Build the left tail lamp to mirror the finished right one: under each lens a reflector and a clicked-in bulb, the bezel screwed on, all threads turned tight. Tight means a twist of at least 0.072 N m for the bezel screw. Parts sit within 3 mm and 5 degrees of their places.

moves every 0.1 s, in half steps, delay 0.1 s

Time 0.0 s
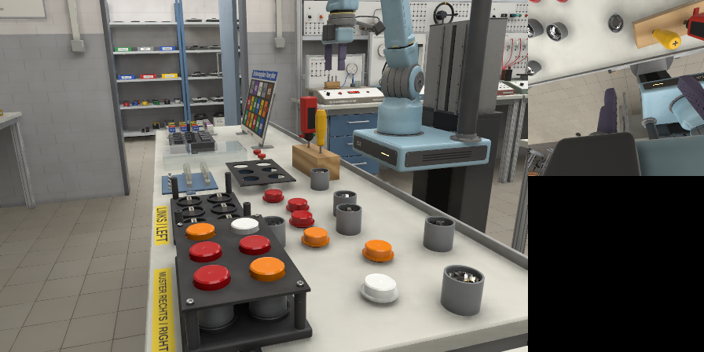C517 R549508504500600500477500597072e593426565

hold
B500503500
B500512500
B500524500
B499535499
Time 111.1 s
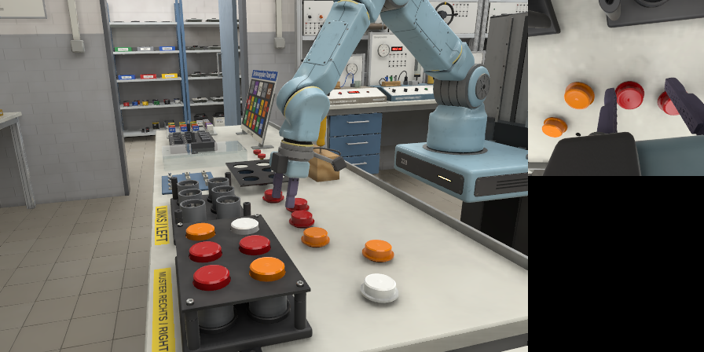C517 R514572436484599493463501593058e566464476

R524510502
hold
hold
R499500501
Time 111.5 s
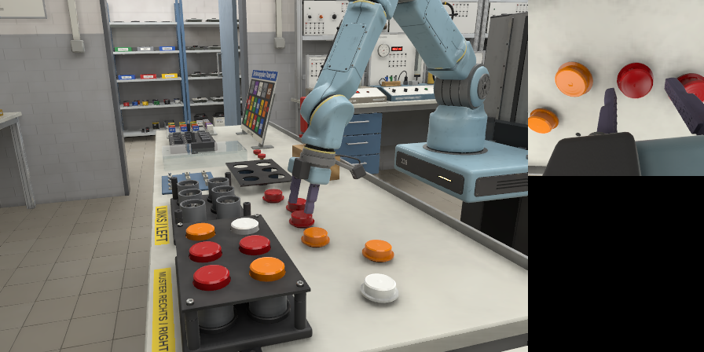C517 R521575436481598492461500592058e569461473

hold
R500506503
R501514504
R501524504
R501532501501500501500
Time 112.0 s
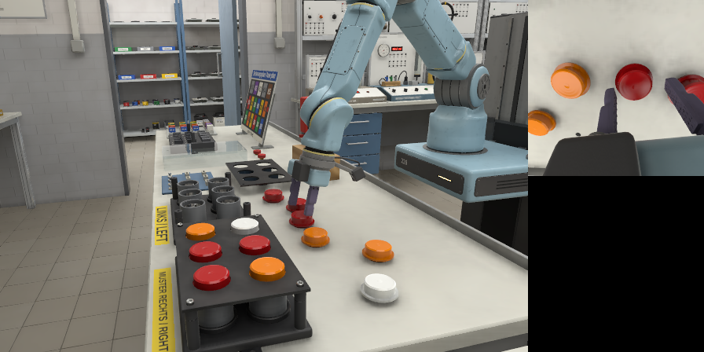C517 R521576437482598492460500592058e569462473

R501526499
R500514500
hold
hold
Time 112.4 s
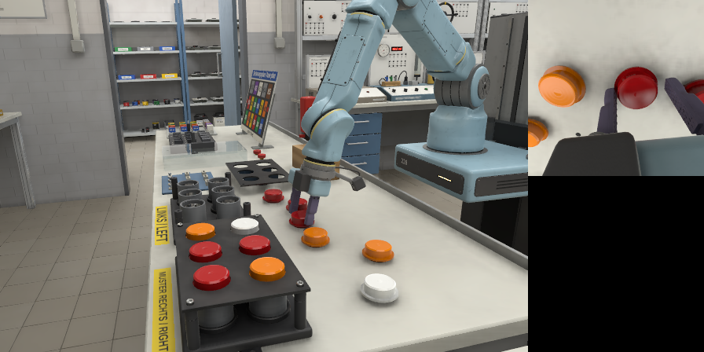C517 R521581437481598492461500592058e568465471

hold
hold
R500500500500500500480
R499500501
hold
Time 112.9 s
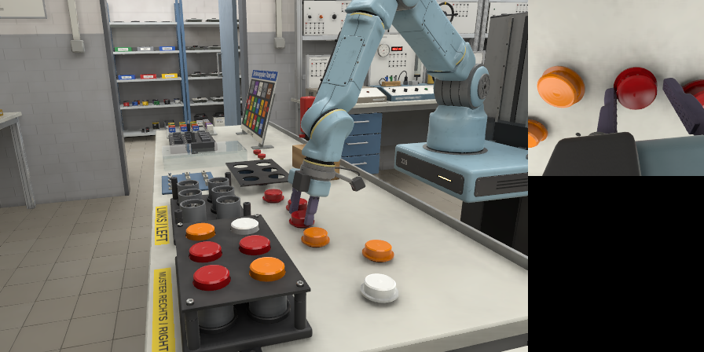C517 R521581437481598492461500592051e568465471

hold
hold
hold
R500500500500500500492
hold
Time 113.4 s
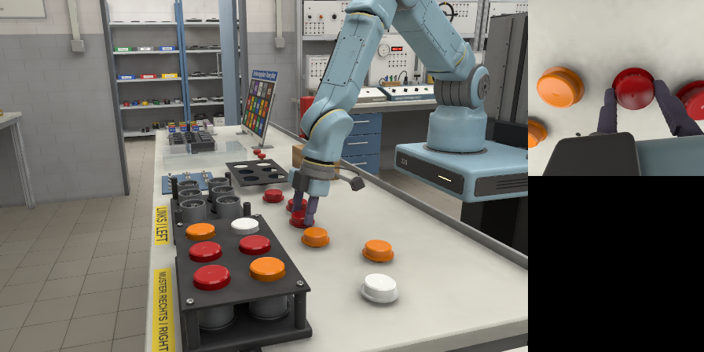C517 R521581437481598492461500592044e568465471

hold
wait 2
R501500499
hold
hold
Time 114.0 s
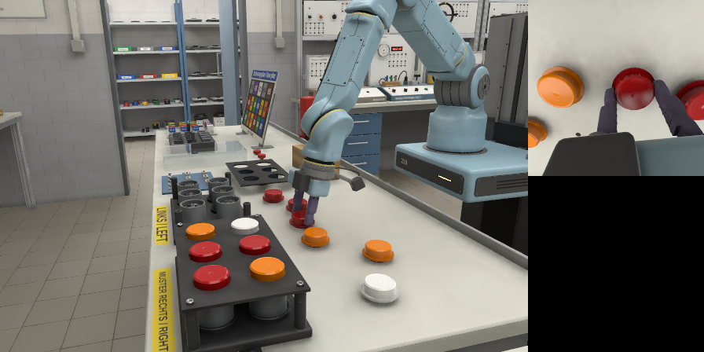C517 R521581437481598492461500592044e568465471

hold
R500496500
R500486500
R492454503
R477424506
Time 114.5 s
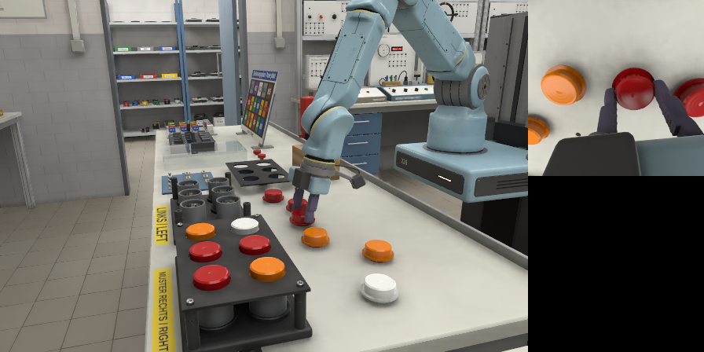C517 R520577437481598492461500592044e569463472

R446416511500498500500
R415428517499496499500
R388458524499494499500
R377480526500494500500
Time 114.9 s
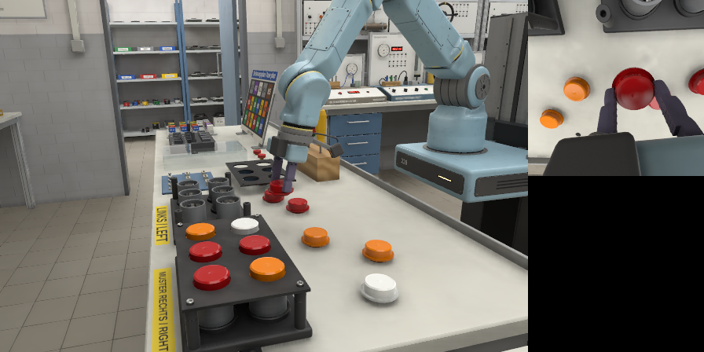C517 R504562441481598491458500591044e564461482

R373494525500494500500
R375494525500494500500
R391498524499496501500
R411502518500496503500
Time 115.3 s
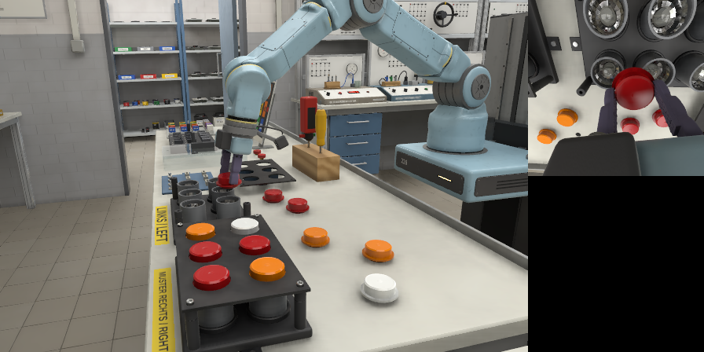C517 R480560445482598491455500589044e553472487

R421502514500496503500
R433512512
R449520511500498500500
R473514504
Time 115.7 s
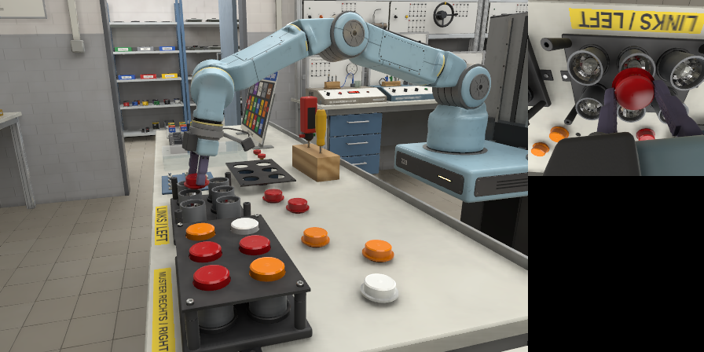C517 R463563449482598490453500588044e543493488

hold
hold
R500500500
R499502499
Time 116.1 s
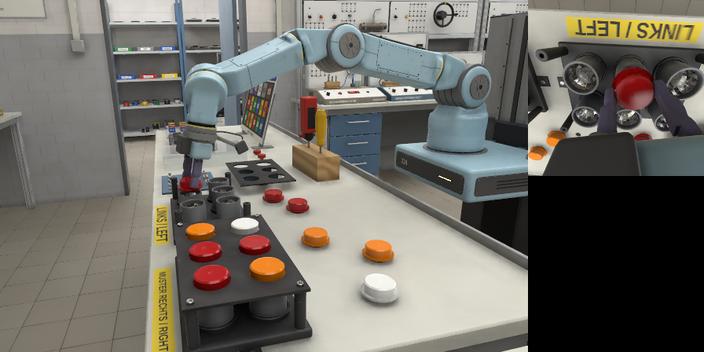C517 R462563449482598490452500588044e543496488

R499504499
R499508499
R499510499
R500510500
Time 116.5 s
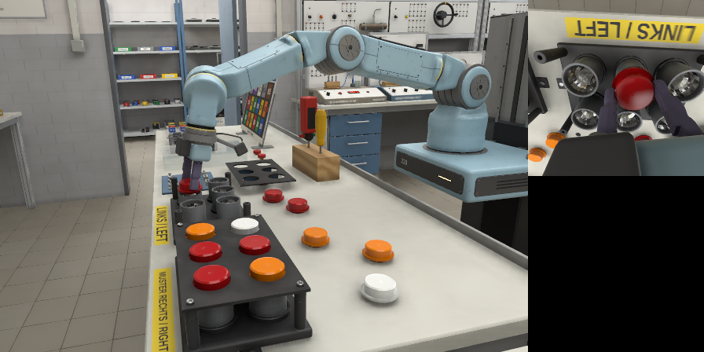C517 R461565449482598490452500588044e543497488

R500510500
R500510500
hold
hold
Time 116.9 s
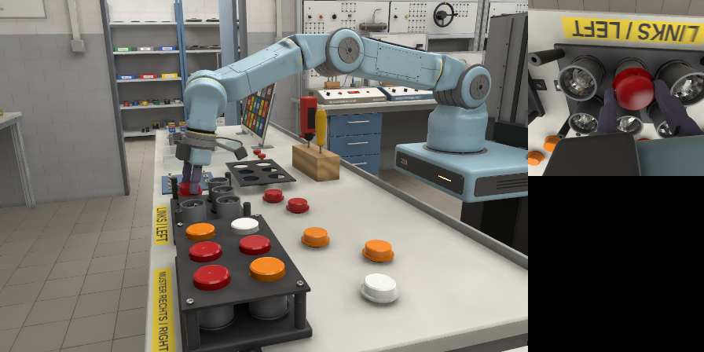C517 R461567449482598490453500588044e542498487

hold
R500502500500500500512
hold
hold
hold
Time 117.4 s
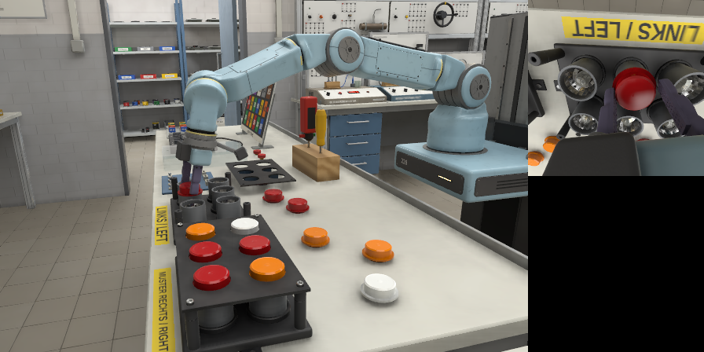C517 R461567449481598490452500588056e542498487

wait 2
R501500499
R501498496
R501484496
R503468500
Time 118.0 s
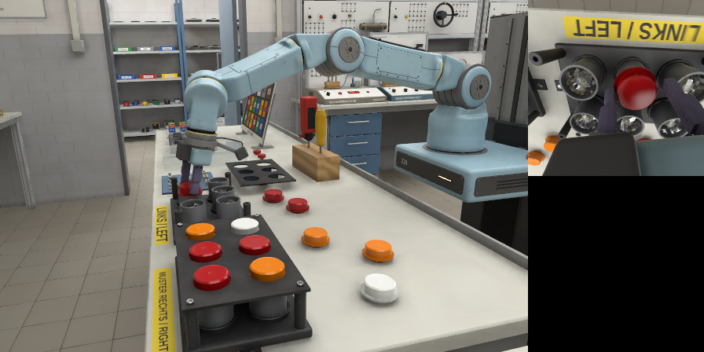C517 R462566448482598490452500588056e543497487

R518456513500502500500
R539458526501504499500
R556480534500508497500
R566508539500514497500
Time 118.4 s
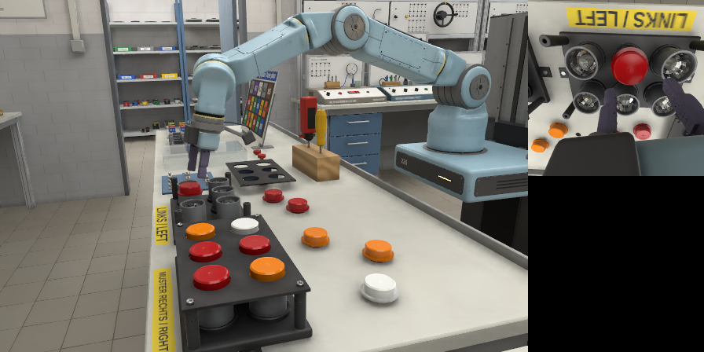C517 R469558453482598491455500589056e547481491

R569526541500516497500
R580532544501516499500
R590540551500516497500
R599544554500516497500
